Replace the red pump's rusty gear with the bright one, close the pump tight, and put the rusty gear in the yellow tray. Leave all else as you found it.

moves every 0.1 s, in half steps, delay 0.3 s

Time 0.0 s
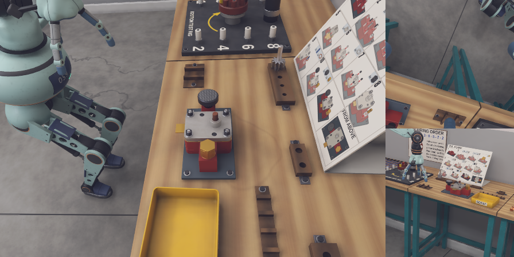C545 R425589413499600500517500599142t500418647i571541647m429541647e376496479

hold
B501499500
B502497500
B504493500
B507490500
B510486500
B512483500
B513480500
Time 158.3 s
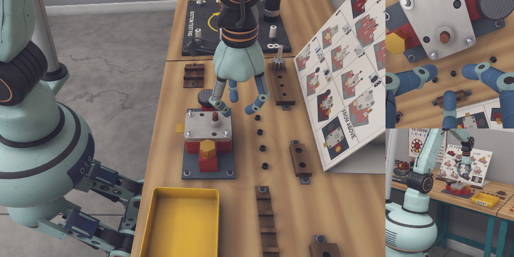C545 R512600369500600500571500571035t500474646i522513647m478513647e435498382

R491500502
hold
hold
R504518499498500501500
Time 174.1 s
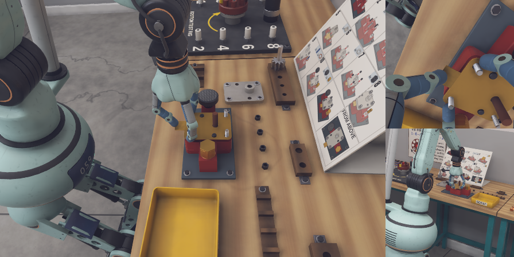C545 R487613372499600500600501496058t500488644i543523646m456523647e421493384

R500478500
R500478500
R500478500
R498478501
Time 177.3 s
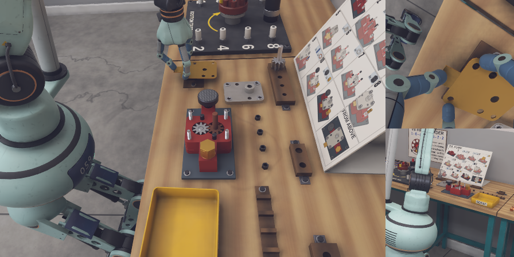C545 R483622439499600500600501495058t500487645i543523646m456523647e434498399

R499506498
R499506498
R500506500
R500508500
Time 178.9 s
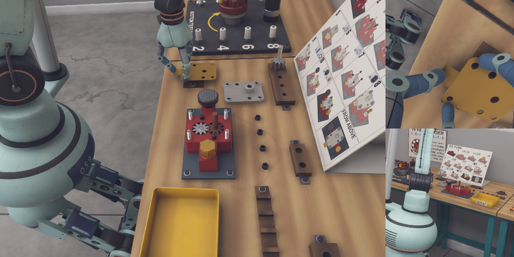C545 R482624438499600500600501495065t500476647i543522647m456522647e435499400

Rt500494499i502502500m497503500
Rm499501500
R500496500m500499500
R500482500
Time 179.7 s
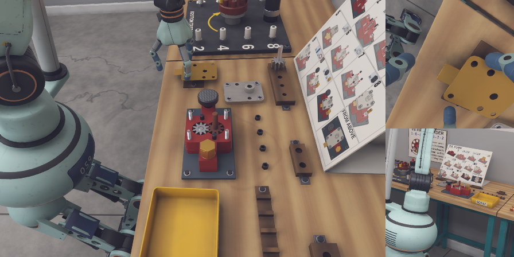C545 R482621438500600500600500496093t500446647i547528647m452527647e433498398

R500474500500510500500t500508500i493496500m507496500
R500444497500520500500t500512500i490494500m511494500
R503422485500530500500t500512500i490494500m510494500
R509412467500540500500t500512500i490494500m510494500
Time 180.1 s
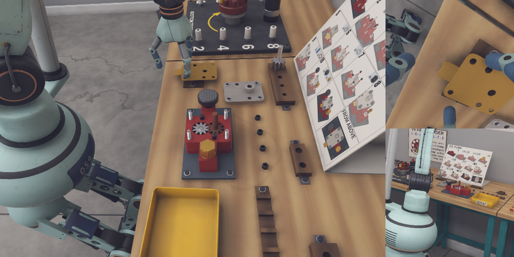C545 R483618439500600500600500492090t500447647i546527647m454527647e432497397

R520436435500544500500t500512500i490494500m510494500
R531466408498544501500t500512500i490494500m511494500
R535490397498540501500t500512500i489494500m511494500
R535498394498538501500t500510500i489494500m511494500
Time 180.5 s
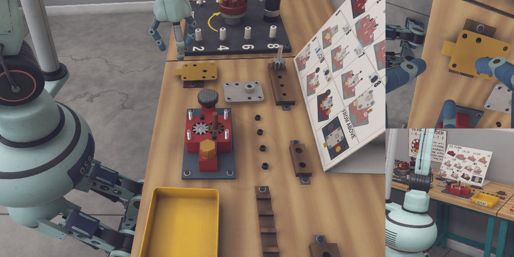C545 R485601430500600501594500465060t500464647i534520647m466519647e422493390

R535500391497536500500t500505500i495497500m505497500
R537500390499538498500t500503500i495497500m505497500
R537502390499538498500t500503499i496498499m504498499
R537502390497536500500t500507498i492495497m508496497
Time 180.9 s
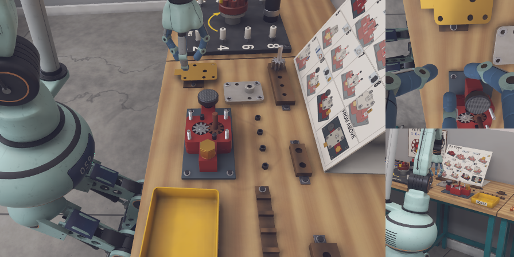C545 R493600408499600501579501439034t500476647i522513647m478512647e420493387

R535502394497536500500t500501500i499499500m501500500
R531502405497534500500t500498501
R525502423497526500500
R520502445499518498500
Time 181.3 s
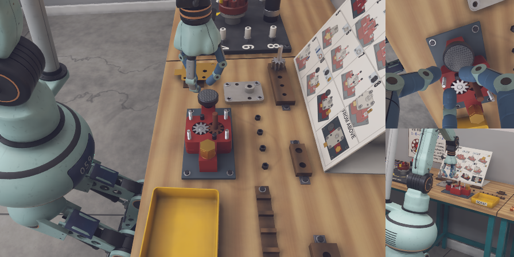C545 R501600381500600501556501417023t500480646i517510646m483510646e425494385

R512502470499510498500
hold
R500500500
hold
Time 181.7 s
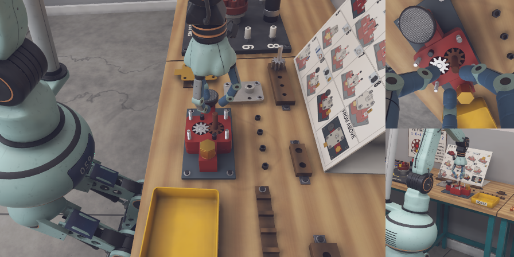C545 R505600371500600501546501411028t500478647i519511647m481511647e429496383

R500504500
R506520501
R508538501
R507542499
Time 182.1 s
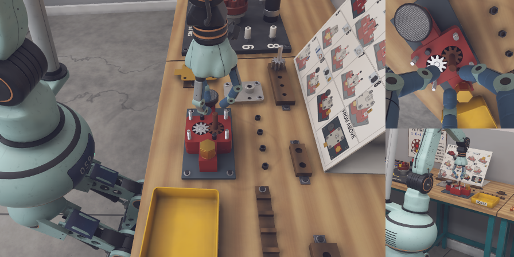C545 R505600371500600500546500411028t500478647i519511647m481511647e429496383

R503534500
R500520500
hold
hold
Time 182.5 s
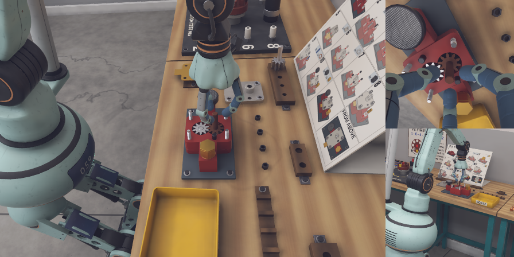C545 R506609371500600500546500411028t500478647i519511647m481511647e434498383

hold
Rt500505500i496497500m504497500
hold
Rt500506500i495497500m504497500
Rt500505500i495498500m505497500
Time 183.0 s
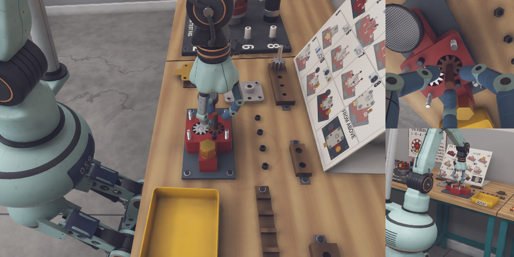C545 R506609371500600500546500411026t500479647i518511647m482511647e434498382

Rt500505500i495498500
Rt500505500i495497500m505497500
Rt500505500i495497500m505497500
Rt500500499i499499500m505497500
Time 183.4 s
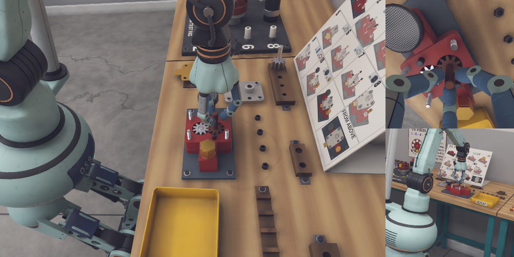C545 R506609371500600500546500411013t500486647i512507647m487507647e434498382

Rt500508496i490494494m510494494
Rt500516491i480489486m519489486
Rt500520489i477487483m522488483
hold
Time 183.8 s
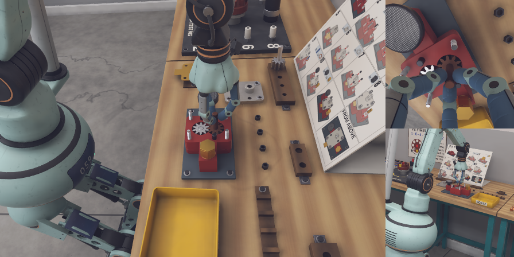C545 R506609371500600500546500411007t500488647i510506647m490505647e434498382

Ri477487483m522488483
Rm522487483
Rt500519489i476486482m523487483
Rt500519488m523487482
Ri476486481
R500490500t500520488i475485481m524486481
R500476500i475485480
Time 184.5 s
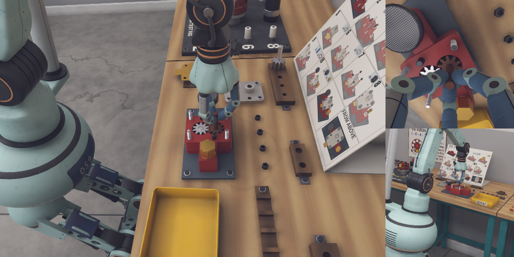C545 R506609371500600500546500411006t500489646i510506646m491505646e434498382

R500466500
R500464500
R500454500
R498440501
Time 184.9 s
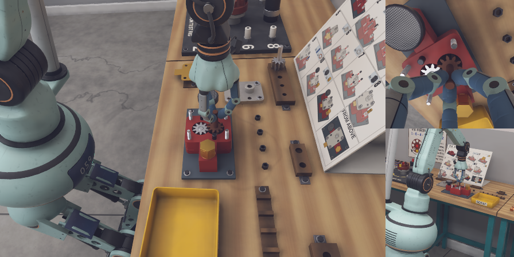C545 R506606371500600500546500411005t500490646i510506646m491505646e432497383

R495438484501490507500
R488442453502474519500
R482462424506462529500
R477490405508452535500
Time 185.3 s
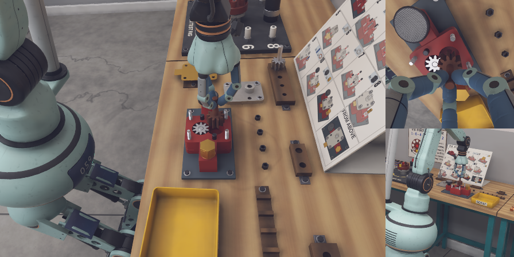C545 R506595371500600500547500412005t500490646i509506646m491505646e428495383

R475508399512448540500
R472512396516446541500
R472516396520448540500
R472520396523450538500
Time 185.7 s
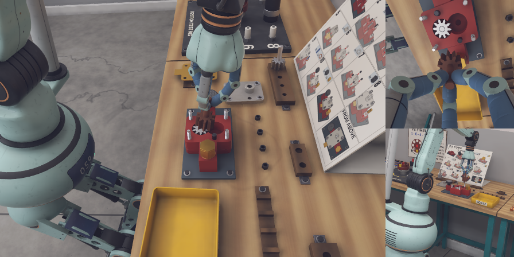C545 R501589354478597502569517430005t500490646i509506646m491505646e438501377

R475530399526454535500
R476544404527456537500
R480552418525464531500
R484552439520472525500
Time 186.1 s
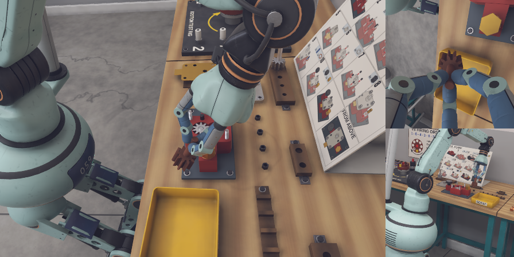C545 R494592331450586503580548466005t500490646i509506646m491505646e453513365

R488538463513484516500
R496518485
hold
hold
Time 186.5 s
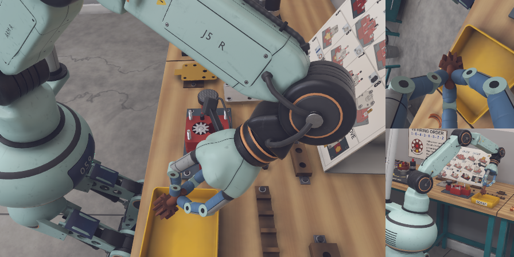C545 R490602315432573504573568495005t500489646i509506646m491505646e463526355

R500518500498498501500
R500538500
R501546502500500500500
R501542502
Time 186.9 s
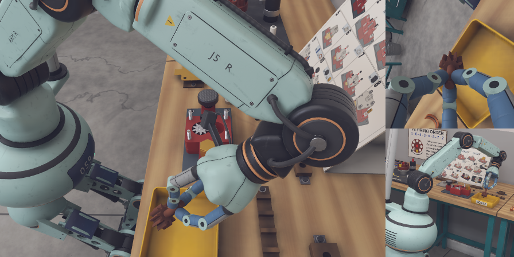C545 R489603314431572503572569496005t500489646i509506646m491505646e464527355

R500530500
R500520500
R507512499
R514510499m525486480
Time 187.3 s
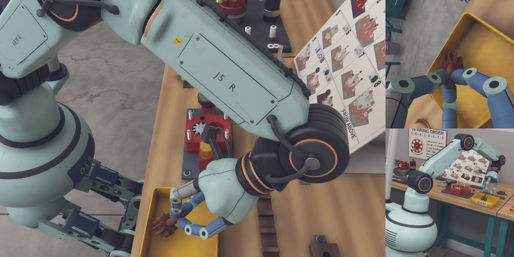C545 R489613314431572503572569497005t500489646i509506646m491505646e466531353

R517510499
R516510500
R513512500
R513512500
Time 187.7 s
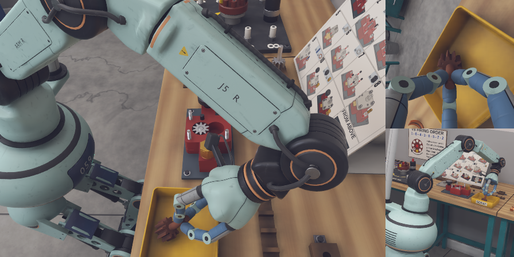C545 R492616314431572503572569497005t500490646i509506646m491505646e468534353

hold
hold
hold
R500500500500500500500t500518490m527486479
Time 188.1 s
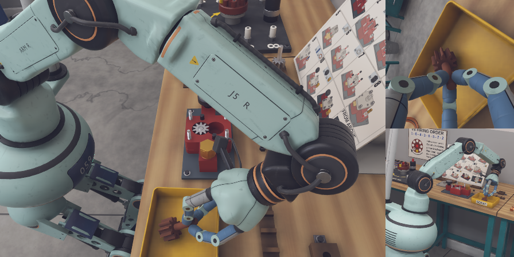C545 R494618314430571503571570497005t500491645i509507646m490505646e469537352

hold
hold
hold
Rt500515492i478486484m523488483
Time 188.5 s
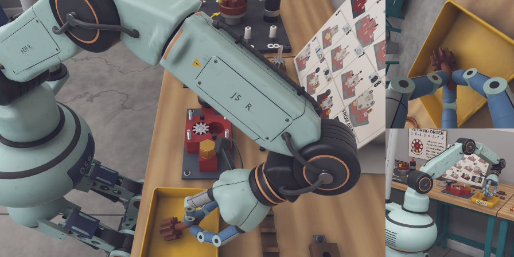C545 R494618314430571503571570497005t500491645i509507646m490506646e470537352

Rt500506497i490494494m511495494
Rt500499500i501500500m499500500
Rt500497500i502501500m498501500
Rt500495500i503502500m496502500
Rt500489500i508504499m492505499
Rt500491501i508504500
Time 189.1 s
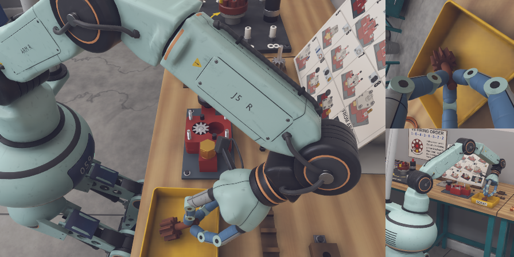C545 R494618314430571503571570497009t500489645i511508647m488507647e469537352

Ri506502500m495503500
Ri502500500
R507490499
R516478497500500497500
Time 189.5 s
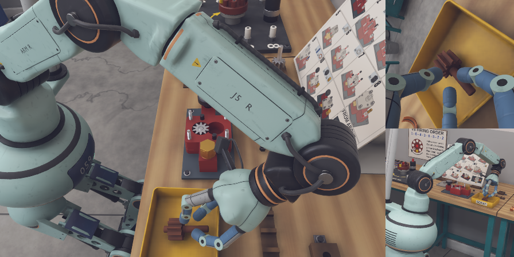C545 R494618314430571503571570497027t500479646i519512647m481511646e469537352

R522468498
R524460498500500500500
R516470500
R506488501
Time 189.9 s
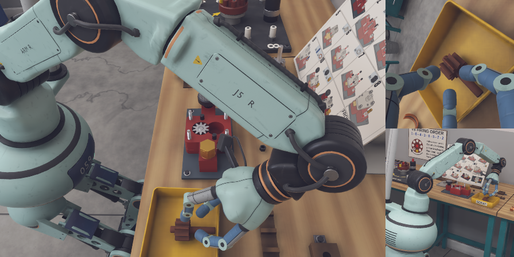C545 R496614314431572503572569497028t500478646i519511647m481511646e470537352

hold
hold
R503474507502498499500
R509446521505496496500
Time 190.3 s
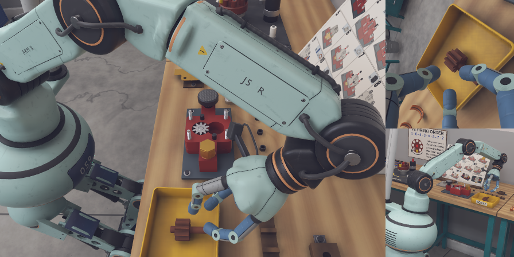C545 R499609314431572503572569497028t500478646i519511647m481511646e470538353

R523438551508490491500
R536448582511486486500
R545466606515480480500
R552484620518476478500
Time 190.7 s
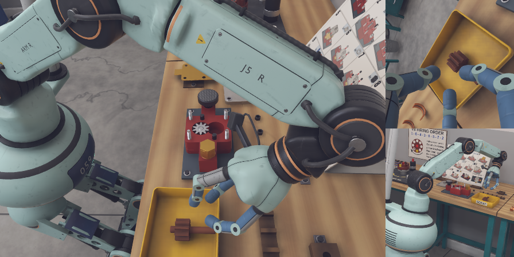C545 R501602317432574503574568500028t500478646i519511647m481511646e468533356

R555494628518476478500
R552498625517476476500
R554500626515474475500
R555500628514472476500
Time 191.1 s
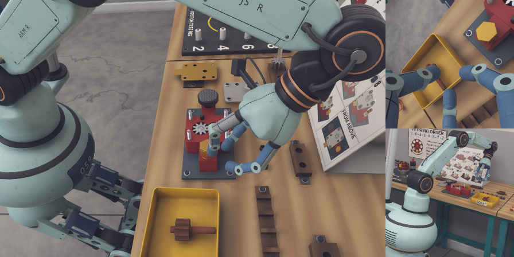C545 R512596341444583502581555520028t500478646i519511647m481511646e466524369

R555500625512472477500
R555498625514472476500
R554498626511472476500
R552500625510472477500
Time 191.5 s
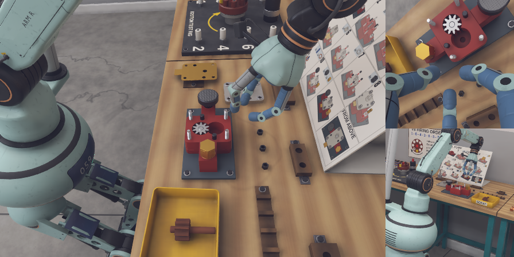C545 R524596369458591501583537542028t500478646i519511647m481511646e465520381

R554500626510472477500
R555500625507470477500
R555500625505470475500
R553502622504472476500
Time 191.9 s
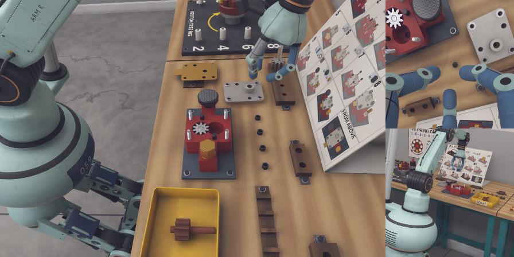C545 R536596397474597500576520562028t500478646i519511647m481511646e466521392

R548506610504474479500
R542512592502476483500
R530522563501484486500
R519528539501490492500
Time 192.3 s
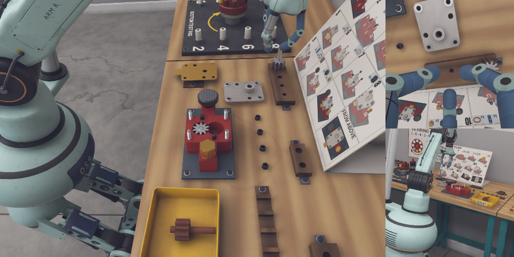C545 R548596424491600500563506578028t500478646i519511647m481511646e470527404

R508520516
hold
hold
hold
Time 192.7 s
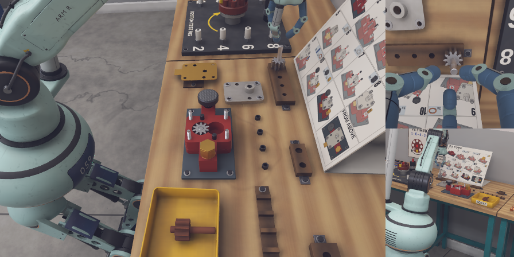C545 R553601437499600500554501584028t500478646i519511647m481511646e472531409

R506522501
R510544502
R507548502
R503536500
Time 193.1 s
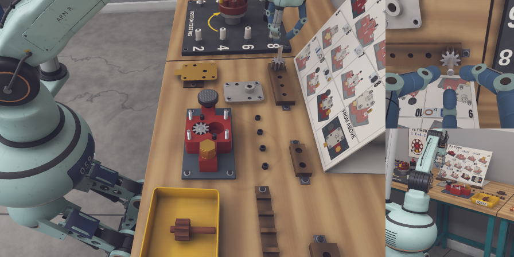C545 R554601437499600500554500584028t500478646i519511647m481511646e472532409

R500520500
hold
hold
R500500500
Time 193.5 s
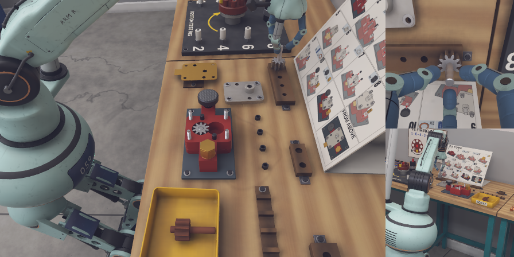C545 R555611437499600500554501584028t500478646i519511647m481511646e474535409

Rt500505500i496498500m504498500
hold
Rt500505500i496497500m504498500
Rt500505500i496497500m504497500
Rt500505500i496497500m504497500
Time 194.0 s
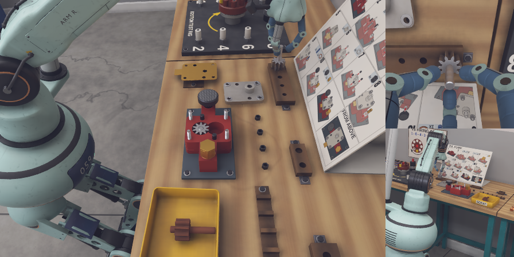C545 R555611437499600500554500584024t500481647i517510647m482510647e474535409

Rt500505500i495498500m504497500
Rt500505500i495498500m505498500
Rt500499500i495498500m505498500
Rt500501499i499499499m502499499
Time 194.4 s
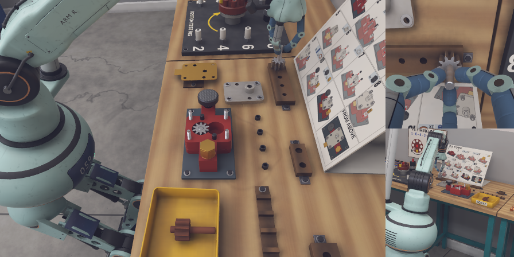C545 R555611437499600500554501584011t500487647i512507647m487507647e474535409

Rt500509495i489494493m511493493
Rt500518491i480489486m520488486
Rt500522487i474486480m526485480
Ri475486481
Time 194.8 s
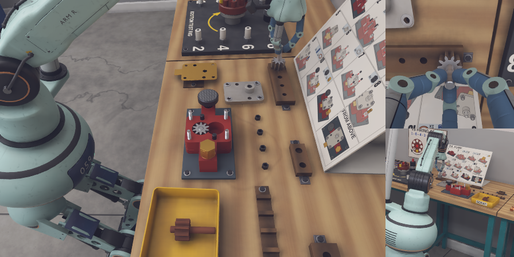C545 R555611437499600500554500584009t500487647i510506647m488506647e474535409

hold
Ri476485481
Rt500519488
hold
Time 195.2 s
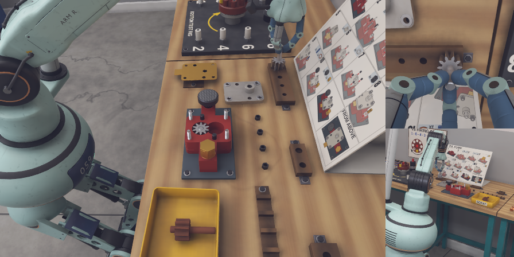C545 R555611437499600500554501584005t500490646i509506646m489506646e474535409

R500496500
R500486500
R500474500
R499460498
R494448492
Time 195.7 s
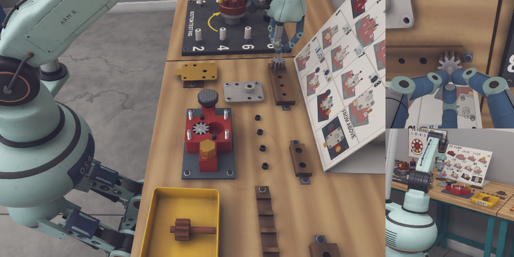C545 R555611437499600500554501584005t500490646i509505646m490506646e474535409

R482432478500496500500
R469424458502494499500
R450444432500492500500
R437466412500488500500
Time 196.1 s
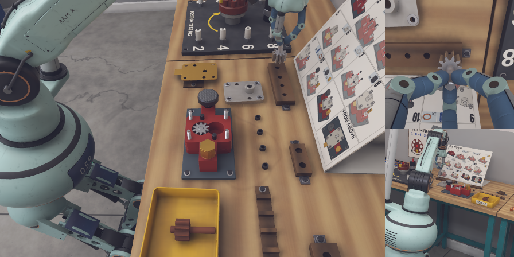C545 R554601436499600500553501585005t500490646i509505646m490506646e471530408

R427484404500486500500
R426494403498488501500
R426498403498488501500
R430498405498486501500
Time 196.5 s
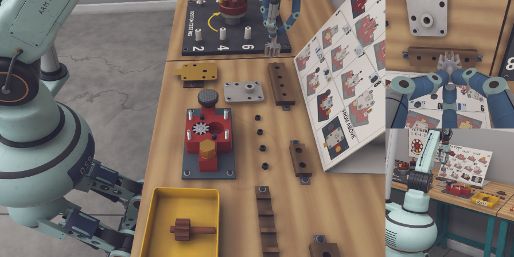C545 R543591421500600501547499588005t500490646i509505646m490506646e457512397

R430498405498486501500
R426498403498486501500
R427498404498488501500
R432502406498488501500
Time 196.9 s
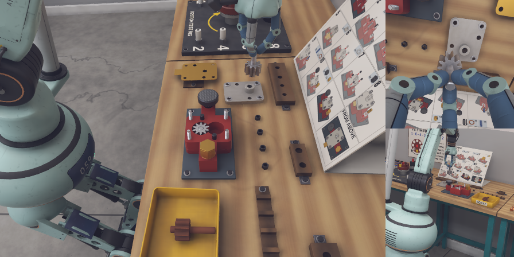C545 R525590396500600500536500593005t500490646i509505646m490506646e442501388

R439512415498488501500
R451524434498490501500
R474536465
R493540488
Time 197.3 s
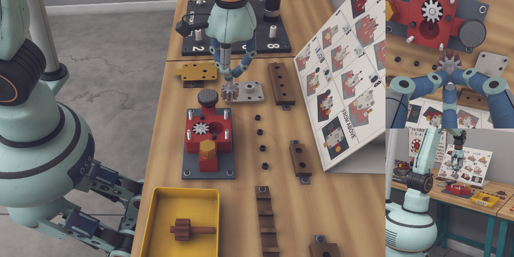C545 R511591378500600501528499596005t500490646i509505646m490506646e429496384

R499524498
R500506500
hold
hold
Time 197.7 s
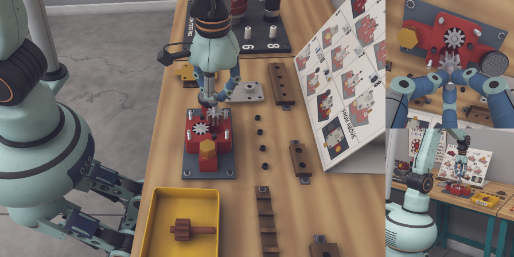C545 R506599371499600500525500597005t500490646i509505646m490506646e430496383

hold
R500504500502502499500
R499508498502504499500
R499510498502504499500
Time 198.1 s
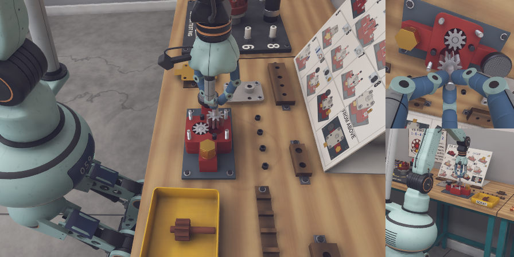C545 R506599371499600500525500597005t500490646i509505646m490506646e430496383

R499510498502504499500
R499510498
R502510499
R503510500
